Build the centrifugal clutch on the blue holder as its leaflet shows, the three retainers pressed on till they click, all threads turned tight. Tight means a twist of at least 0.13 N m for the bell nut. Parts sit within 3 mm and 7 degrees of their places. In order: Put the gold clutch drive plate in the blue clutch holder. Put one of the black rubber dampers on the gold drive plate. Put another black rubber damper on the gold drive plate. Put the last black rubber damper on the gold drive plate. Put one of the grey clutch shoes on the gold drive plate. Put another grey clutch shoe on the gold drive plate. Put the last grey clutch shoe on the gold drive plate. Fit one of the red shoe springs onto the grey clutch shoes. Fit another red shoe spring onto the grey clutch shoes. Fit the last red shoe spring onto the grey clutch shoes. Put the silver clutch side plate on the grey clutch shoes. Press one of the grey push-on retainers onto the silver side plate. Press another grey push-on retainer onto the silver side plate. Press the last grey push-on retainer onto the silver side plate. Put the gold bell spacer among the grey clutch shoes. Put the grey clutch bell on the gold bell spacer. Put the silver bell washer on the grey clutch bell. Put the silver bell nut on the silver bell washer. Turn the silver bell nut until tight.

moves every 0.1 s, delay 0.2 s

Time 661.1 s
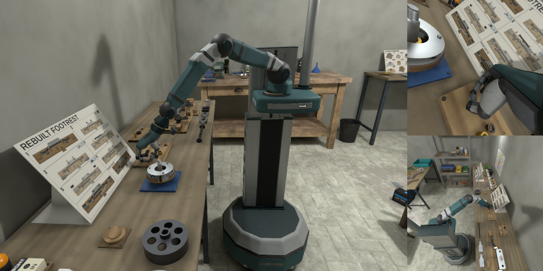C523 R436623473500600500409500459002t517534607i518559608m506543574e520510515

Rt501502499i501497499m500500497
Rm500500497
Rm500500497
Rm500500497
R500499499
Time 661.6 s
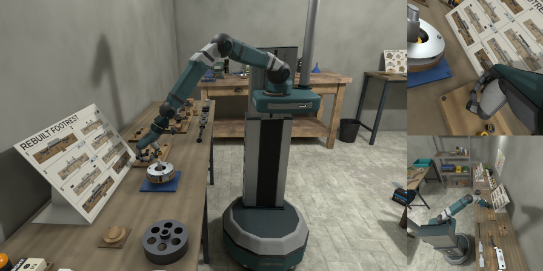C523 R436623474500600500409500459002t518533606i519558608m506544569e520510515

R500495499
R501488495500499500500
R503480490500498500500
R505474481500497500500m500501499
R507471473500496500500
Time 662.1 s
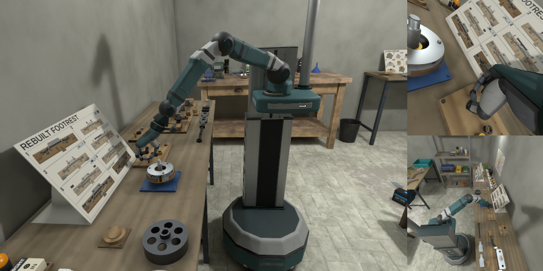C523 R437619471500600500409500458002t518533606i519558608m506544567e522508515

R509474467500494500500
R511481463500494500500
R511490459500494499500
R511497458500493500500
R510503464500494500500
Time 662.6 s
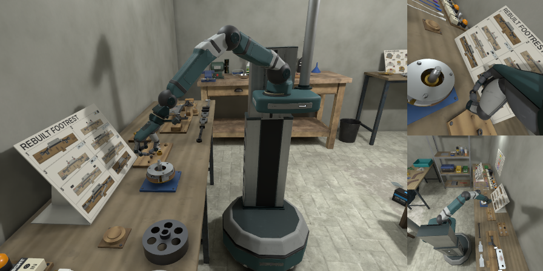C523 R442607454500600500414500449002t518533606i519558608m506545567e527504509

R508506472500496500500
R505508483
R503509492500499500500
R501506497
hold
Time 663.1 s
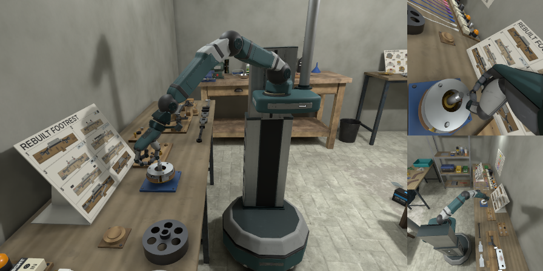C523 R445610441500600500418501443002t518533606i519558608m506545567e527509503

hold
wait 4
R500500501
R500501502
R500503501
R500505500
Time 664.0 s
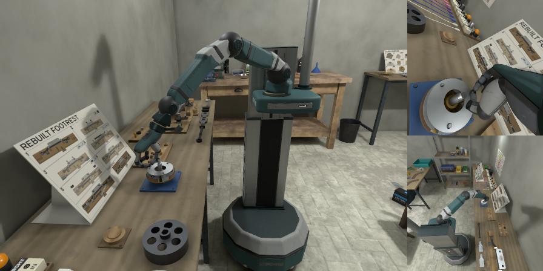C523 R445611442500600500418501443002t518533606i519558608m506545567e527510503

R500505500499500501500
R500503500
R500501500500500500500
hold
hold
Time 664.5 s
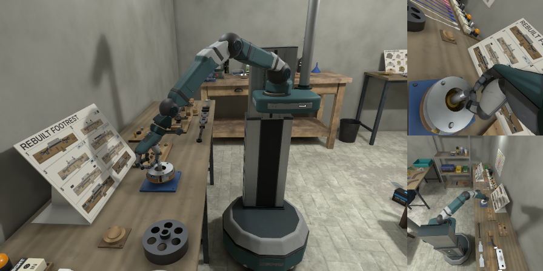C523 R445613442500600500418500443002t518533606i519558608m506545567e527510502

R500502500t500503499i500496498
R500504500t500506497i500493496
R500506500t500508496i501491495m500500498
R500508501t501508496m500500497
R500510501
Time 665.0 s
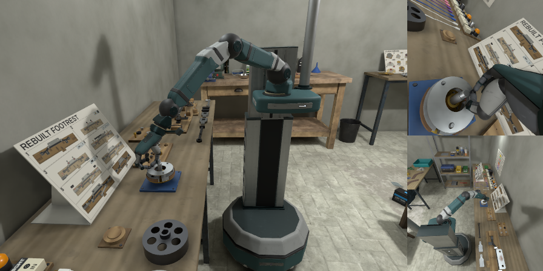C523 R445613441499600500418499443002t518534606i518558608m506545566e527511502

R501510501
R501510500
hold
hold
R501511501
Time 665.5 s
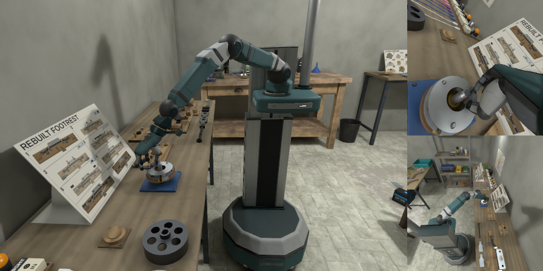C523 R445614441499600499418499443002t518534606i518558607m506544564e526512502

R501512501
hold
hold
R501507501t500504499i501495498
R501502501t500500501i500499500
